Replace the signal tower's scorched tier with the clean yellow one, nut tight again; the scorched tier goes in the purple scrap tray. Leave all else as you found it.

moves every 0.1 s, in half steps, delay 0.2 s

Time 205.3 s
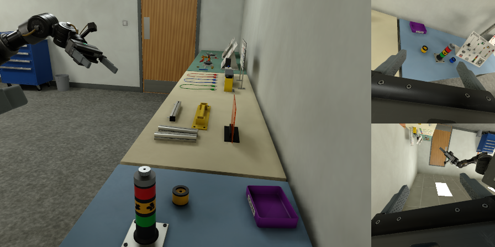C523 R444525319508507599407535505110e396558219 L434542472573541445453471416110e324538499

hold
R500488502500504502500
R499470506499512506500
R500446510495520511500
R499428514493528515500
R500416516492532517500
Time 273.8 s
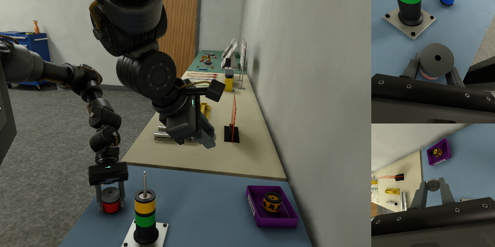C523 R515559380555571544502552414027e490468305 L452628404525562425405500468049e405561506

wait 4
L500474500
L500448500
L505420495
L509408490
L521396480e538438503
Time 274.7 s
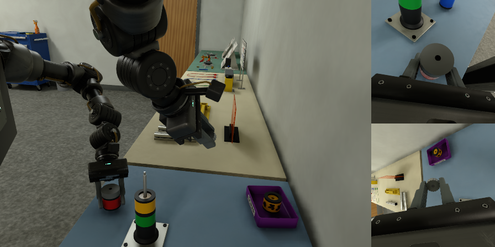C523 R515559380555571544502552414027e490468305 L453622404525562426405500468049e406556507

L531396472e552432495
L539392466e563428486
L539392466e559426483
L539394466e559422476
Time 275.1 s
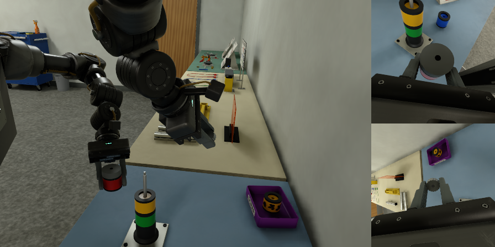C523 R515559380555571544502552414027e490467305 L457602400525562425405500468049e415544507

L541396462e557422474
L549408454e564430463
Re500498500 L562424444e571440450
L574446435e578456438
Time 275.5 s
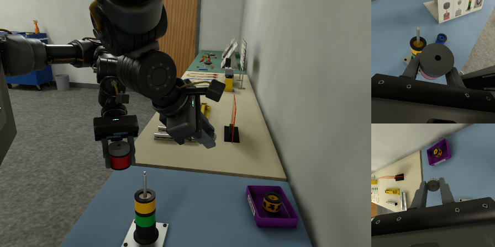C523 R515559380555571544502552414027e490468305 L465582393525562425405500468049e426529501

L574470435e572476436
L554502453
L526528477
L505528497
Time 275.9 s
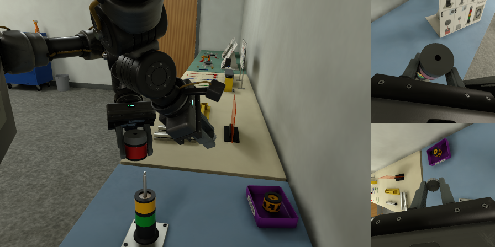C523 R515559380555571544502552414027e490468305 L479572381524562425405500469049e440523490

L500512502
hold
hold
hold
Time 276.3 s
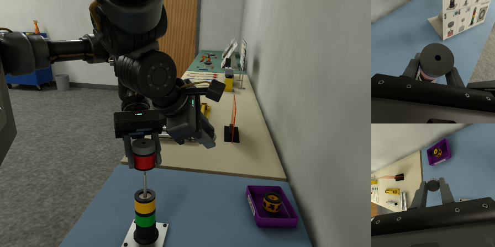C523 R515559380555571544502552414027e490467305 L480576380525562425405500468049e441527489

hold
L498508502
L498518502
L500526502
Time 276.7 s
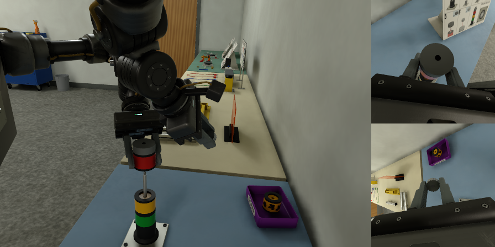C523 R515559380555571544502552414027e490467305 L480577379525562425405500468049e441527489

L500530500
L500542500
L500554500
L500564500
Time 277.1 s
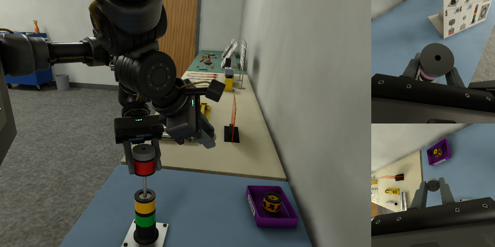C523 R515559380555571544502552414027e490467305 L480582379525562425405500468049e441532489

L498562500
L500550500
L498534500e496524501
L500518500e500506498
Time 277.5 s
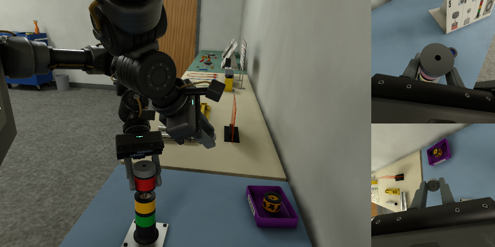C523 R515559380555571544502552414027e490467305 L480594379525562425405500468049e440541489

hold
hold
hold
L500502500500500500525
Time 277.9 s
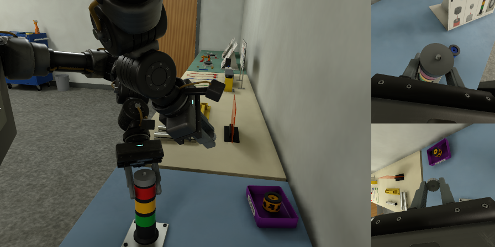C523 R515559380555571544502552414027e490467305 L480597379525562425405500468049e440542488

hold
hold
hold
R498498500 L497496503
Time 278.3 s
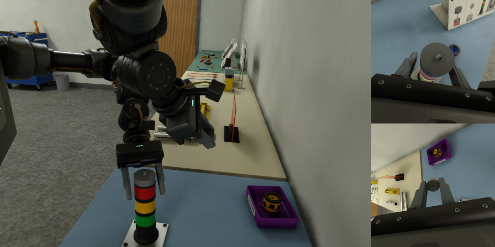C523 R515559380555571544502552414027e490467305 L480597379525562425405500468074e440542488

R485492501495494503500 L492484519
R472484504488488508500 L487468538
R455472508480482514500 L481452557
R444466510476480517500 L480442569500498500500
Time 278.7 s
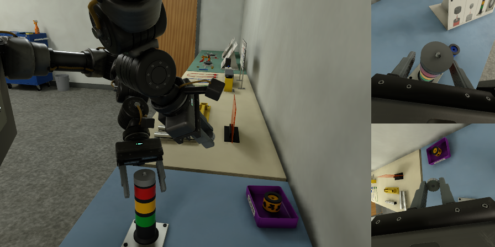C523 R513558380552574544504549413027e488466304 L479594383525562425405500468074e438540491

R441468509473476519500 L491436578498490500500
R441478507471476518500 L505440577498480498500
R443492506471476518500 L517468568498468498500
R445506506471476518500 L523506554498462500500
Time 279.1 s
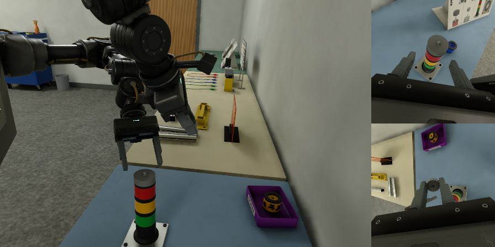C523 R502552382537586536513534407027e483460304 L477583397530561427407500462074e426532502

R450524505473476519500e494498537 L523550544498460500500e470538516
R452538503473474520500e502506546 L523578536496460499500e475560509
R454550502473474520500e506516553 L519592533498460498500
R454556502473476519500 L516592530498462498500
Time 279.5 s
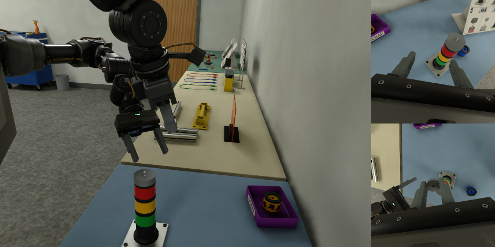C523 R491556383520595524525519405027e481459311 L482589406548560436420500440074e419537506

R454560502471476518500 L513576525498468498500
R456558502474476517500 L508556520498476500500
R463560502478480516500 L504530511500486500500
R471564500483486513500
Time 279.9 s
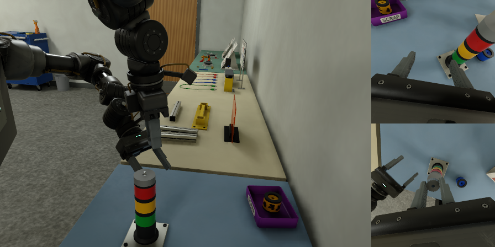C523 R483567383506600508539505408027e483464324 L484604411562558447435500424074e415551505

R486560499490492506500
R494552499 L500500498
R498530500
hold
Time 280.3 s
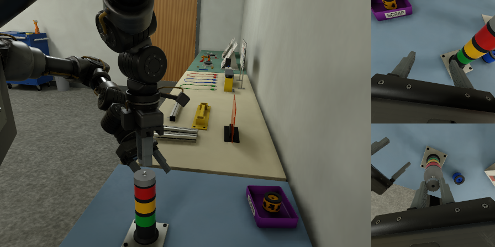C523 R479579383500600500545500411027e486471332 L485606412563559449437500422074e414552505

hold
hold
hold
R502508498
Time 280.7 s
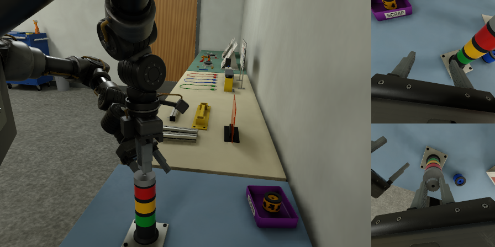C523 R479580383500600500545500411027e487472333 L484606412563559449437500422074e414552505

R502514498
R500516498
R500514500
hold
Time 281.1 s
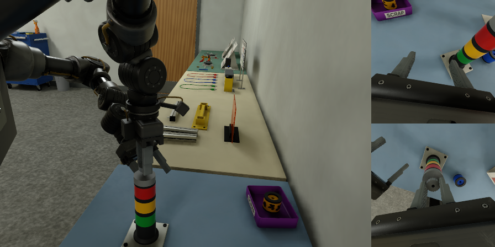C523 R479582383500600500545500411027e487474333 L485606412563559449437500422074e414552505

hold
hold
R500502500500544500500e502504500
R500502500500590500500
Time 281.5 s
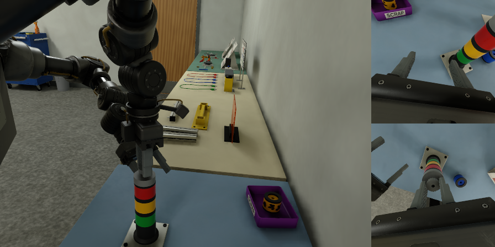C523 R479583383500600500545500411027e488474334 L484606412563559449437500422074e414552505

R500502500500620500500
R500502500500622500500e513514495
R500502500500624500500
R500502500500622500500
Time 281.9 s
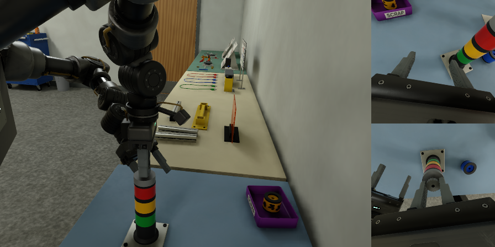C523 R479583383500600500480500402027e490476333 L485606412563559449437500422074e414552505

R500502500500622500500e512514494
R500502500500624500500
R500502500500622500500
R500502500500620500500e511514496
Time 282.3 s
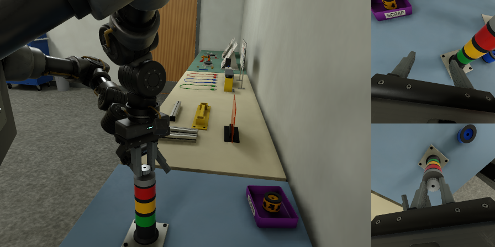C523 R479583383500600500415500448027e492479332 L484606412563559449437500422074e414552505

R500502500500622500500
R500502500500624500500
R500502500500622500500e511516496
R500502500500622500500
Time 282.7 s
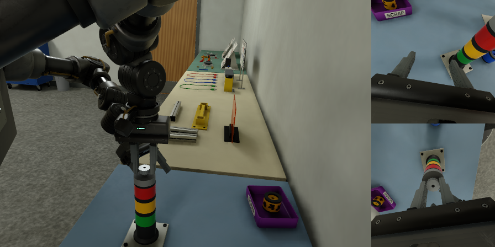C523 R479583383500600500403500525027e494482331 L484606412563559449437500422074e414552505

R500502500500622500500
R500502500500622500500e509514498
R500502500500624500500
R500502500500624500500
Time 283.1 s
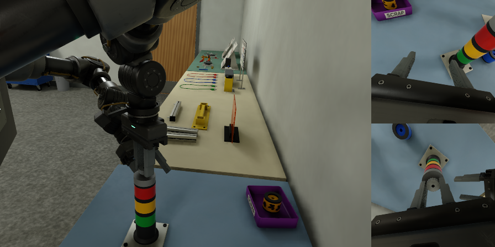C523 R479583383500600500451500587027e496485331 L484606412563559449437500422074e414552505

R500502500500622500500
R500502500500622500500e508514500
R500502500500622500500
R500502500500624500500
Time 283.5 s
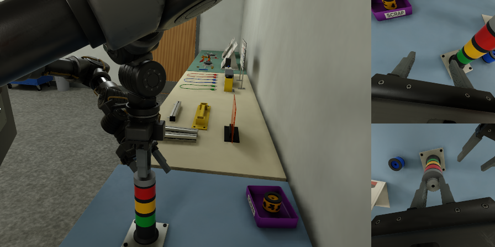C523 R479583383500600500530500595027e497488330 L485606412563559449437500422074e414552505

R500502500500622500500e507514497
R500502500500622500500
R500502500500622500500
R500502500500622500500
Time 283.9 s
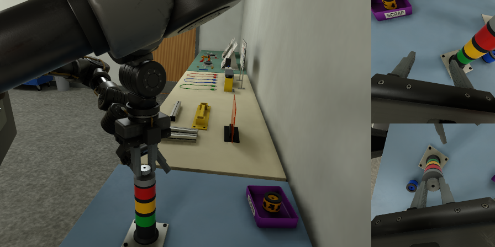C523 R479583383500600500590500543027e499490330 L484606412563559449437500422074e414552505

R500502500500622500500e509516498
R500502500500614500500
R500502500500578500500
hold
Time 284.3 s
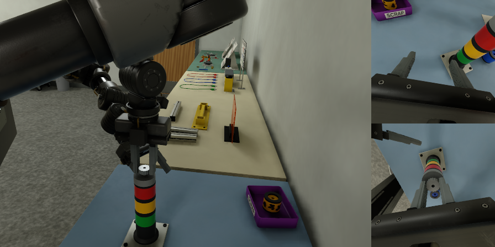C523 R479583383500600500594500465027e500493330 L485606412563559449437500422074e414552505

hold
hold
R500502500500498500510
R500502500500490500500
R500502500500452500500e496490501
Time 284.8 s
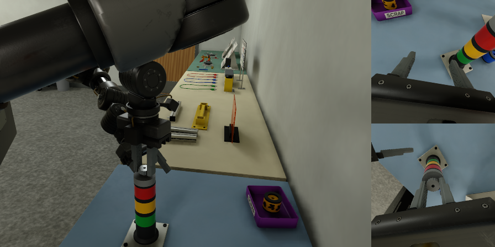C523 R479583383500600500588500452027e501494329 L484606412563559449437500422074e414552505

R500500500500412500500
R500498500500388500500
R498498500500382500500
R500500498500382500500e491482502
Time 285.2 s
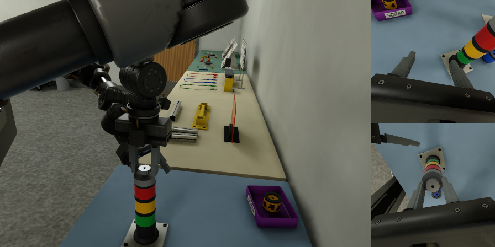C523 R479583383500600500600500498037e500492330 L485606412563559449437500422074e414552505

R500500498500382500500
R500500500500382500500
R500498500500382500500
R500500500500382500500e491484502
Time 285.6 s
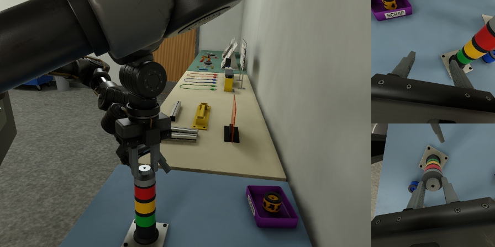C523 R479583383500600500572500570037e498489330 L485606412563559449437500422074e414552505

R500500500500380500500
R500500500500380500500
R500498500500382500500
R498498500502382500500e490482500
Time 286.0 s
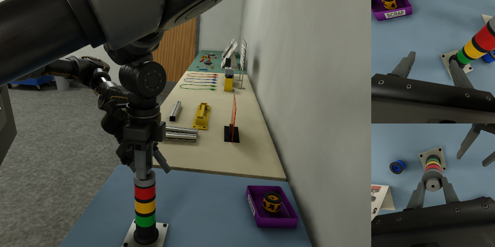C523 R479583383500600499500501600037e497487331 L485606412563559449437500422074e414552505

R498500500502380500500
R500500498500382500500
R500500500500384500500
R500498500500384500500e489482504
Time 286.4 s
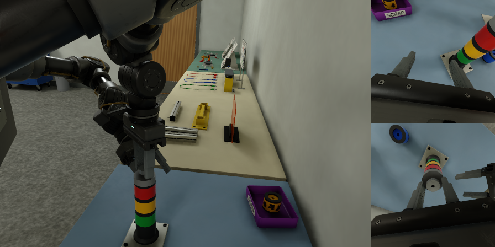C523 R479583383500600500428500570037e495484331 L484606412563559449437500422074e414552505

R500500500500382500500
R500500500500380500500
R500500500500382500500
R500498500502382500500e489484502
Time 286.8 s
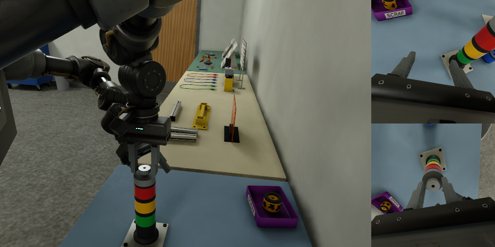C523 R479583383500600500400500498037e493481332 L484606412563559449437500422074e414552505

R500500500500382500500
R500500500500382500500
R500500500500382500500
R500498500500382500500e487484501
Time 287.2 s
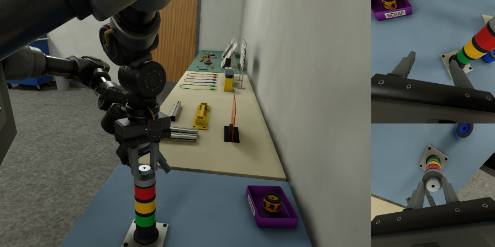C523 R479583383500600500432500427037e491478333 L485606412563559449437500422074e414552505

R500498500500388500464
R500500498500428500500
R500500500500480500500
R500500500500542500500
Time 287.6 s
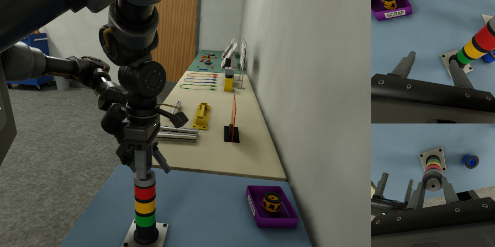C523 R479583383500600500494500400034e489476333 L484606412563559449437500422074e414552505

R500500500500588502500e507508497
R500500500500614500500
R500500500500620500500
R500500500500620500500
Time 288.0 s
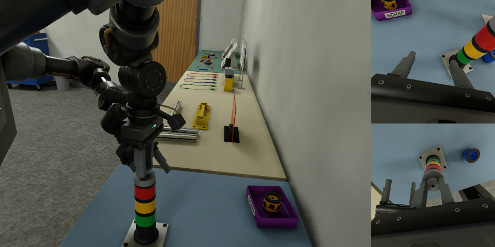C523 R479583383500600500450500413026e490477333 L485606412563559449437500422074e414552505

R500500500500620500500e511512496
R500500500500620500500
R500500500500620500500
R500500500500620500500e509514496
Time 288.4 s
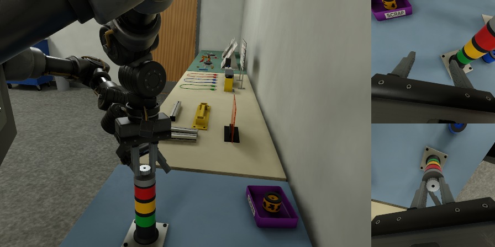C523 R479583383500600500403500476026e493480332 L485606412563559449437500422074e414552505

R500500500500618500500
R500500500500620500500
R500500500500620500500e509512498
R500500500500620500500
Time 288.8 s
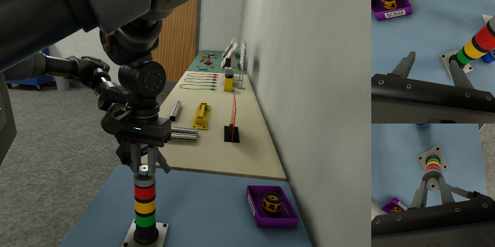C523 R479583383500600500415500553026e495483331 L484606412563559449437500422074e414552505

R500500500500620500500
R500500500500620500500
R500500500500620500500e506512499
R500500500500618500500
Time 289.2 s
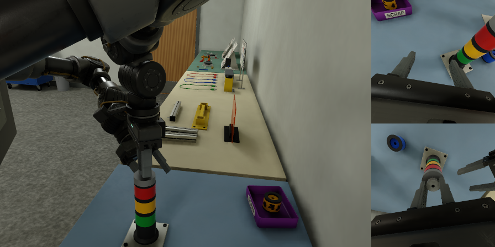C523 R479583383500600500481500598026e497486331 L485606412563559449437500422074e414552505

R500500500500620500500
R500500500500620500500
R500500500500622500500e504510499
R500500500500620500500
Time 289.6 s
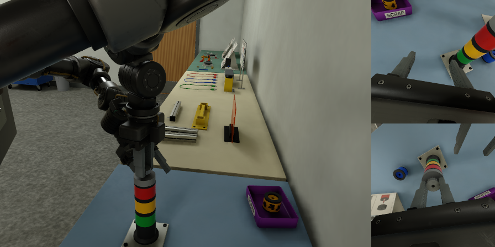C523 R479583383500600500557500582026e498489330 L485606412563559449437500422074e414552505

R500500500500620500500
R500500500500620500500
R500500500500622500500
R500500500500622500500e506512499
